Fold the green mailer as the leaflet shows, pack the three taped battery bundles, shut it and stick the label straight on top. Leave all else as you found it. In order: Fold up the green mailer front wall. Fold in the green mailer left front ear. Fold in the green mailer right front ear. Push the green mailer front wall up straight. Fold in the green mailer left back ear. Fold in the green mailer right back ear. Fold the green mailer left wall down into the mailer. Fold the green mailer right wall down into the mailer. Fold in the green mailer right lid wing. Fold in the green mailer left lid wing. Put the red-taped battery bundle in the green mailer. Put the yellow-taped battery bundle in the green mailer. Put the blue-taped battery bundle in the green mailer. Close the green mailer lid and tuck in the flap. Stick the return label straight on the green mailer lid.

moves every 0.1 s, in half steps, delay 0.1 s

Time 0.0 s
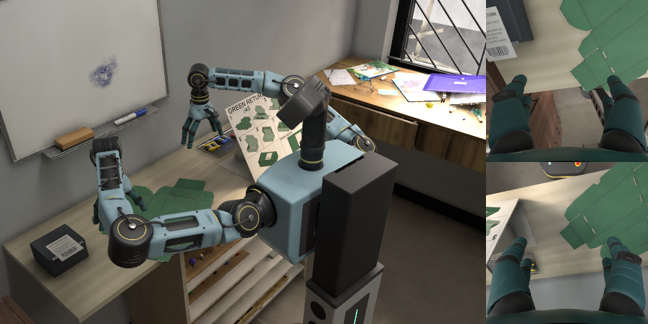C533 R465693591500600500423500436111t519434631i519566631m481566631r481434631e540650584 L410709508500600500577500564112t519566631i519434631m481434631r481566631e437671439

R504500498 L503498500
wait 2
Re499496502 L503500500e500494500
R504500501 Le499490502
Re501488506 Le500486497
Re499486507 Le500484497
Re501482508 Le500480497
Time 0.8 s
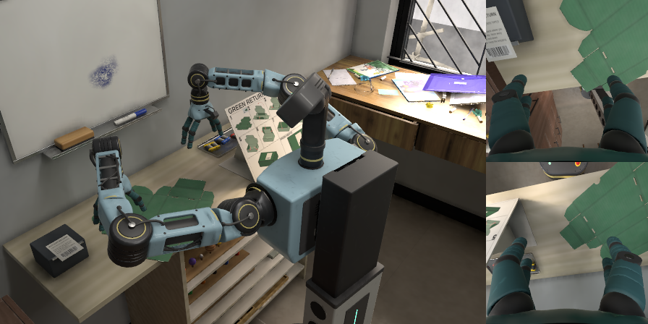C533 R465693591500600500423500436111t519434631i519566631m481566631r481434631e541648584 L410709508500600500577500564112t519566631i519434631m481434631r481566631e437670438

Re501478508 Le500478497
Re499474510 Le500474497
Re499472510 Le500470497
Re499470510 Le501468496
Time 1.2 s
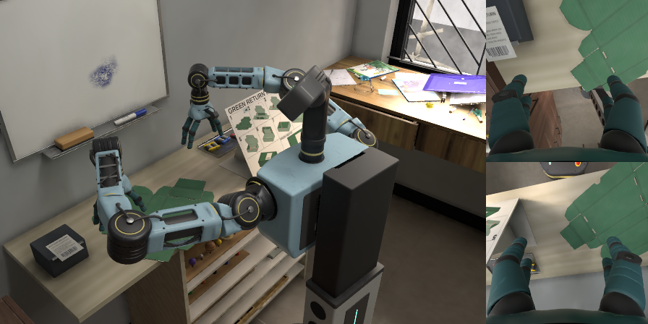C533 R465693591500600500423500436111t519434631i519566631m481566631r481434631e541645586 L410709508500600500577500564112t519566631i519434631m481434631r481566631e437667438

Re498470512 L504500498e501464496
Re498468512 Le500462497
Re498466512 Le500458497
Re497466510 Le498454499
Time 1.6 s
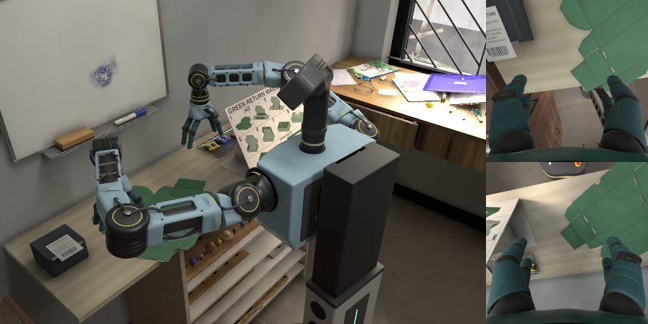C533 R465693591500600500423500436111t519434631i519566631m481566631r481434631e542639588 L410709508500600500577500564112t519566631i519434631m481434631r481566631e437661437

Re497466510 Le500454500
Re495466509 Le499452502
Re495466509 Le499450502
Re494466508 Le497448503
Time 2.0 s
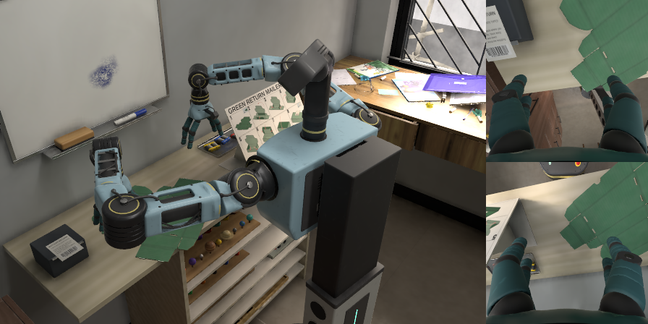C533 R465693591500600500423500436111t519434631i519566631m481566631r481434631e542633590 L410710508500600500577500564112t519566631i519434631m481434631r481566631e437654437

Re493466505 Le496446505
Re493468505 Le498448506
Re492470504 Le496446507
Re492472504 Le495448509
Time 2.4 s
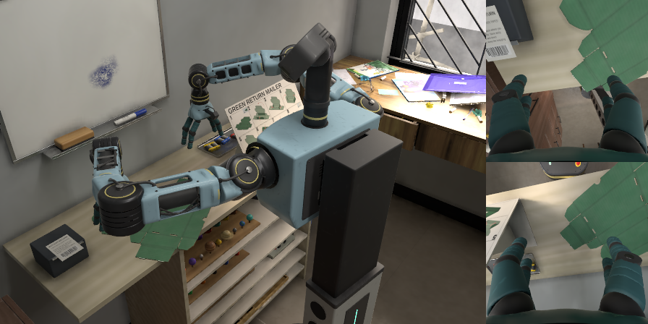C533 R465693591500600500423500436111t519434631i519566631m481566631r481434631e541627591 L410710508500600500577500564112t519566631i519434631m481434631r481566631e437646437

Re492472504 Le494446510
Re492472504 Le493444512
Re490470502 L503496500e493440515
Re490470499 Le492438516
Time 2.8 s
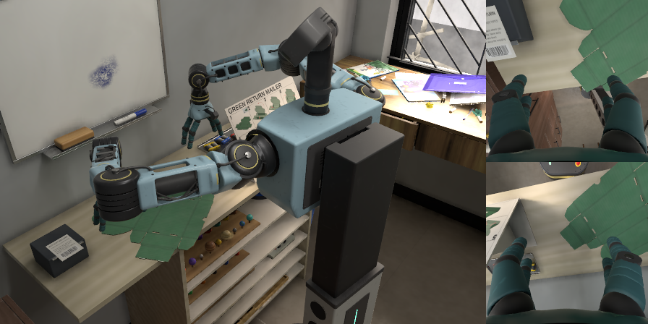C533 R465693591500600500423500436111t519434631i519566631m481566631r481434631e540622592 L410710508500600500577500564112t519566631i519434631m481434631r481566631e436637438

Re490472499 Le490440518
Re490476499 Le492444519
Re493480499 Le492452519
Re493482499 Le493458518
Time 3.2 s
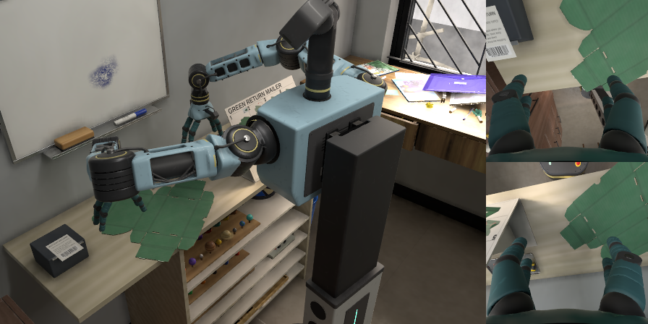C533 R465693591500600500423500436111t519434631i519566631m481566631r481434631e539617592 L410710508500600500577500564112t519566631i519434631m481434631r481566631e435627441

Le494466513
R504496498e494488498 Le494470513
Re494490498 L504496498e494474513
Le495478512
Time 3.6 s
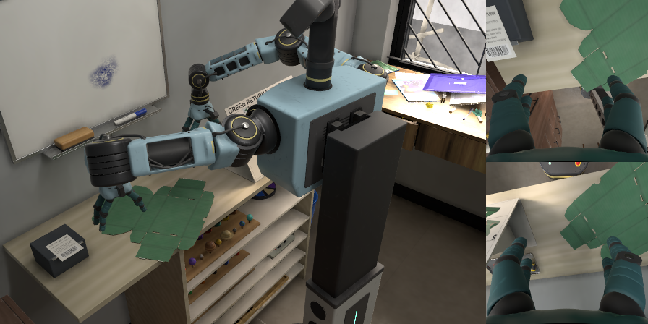C533 R465693591500600500423500436111t519434631i519566631m481566631r481434631e538614592 L410710508500600500577500564112t519566631i519434631m481434631r481566631e434621443

hold
hold
L503496500
hold
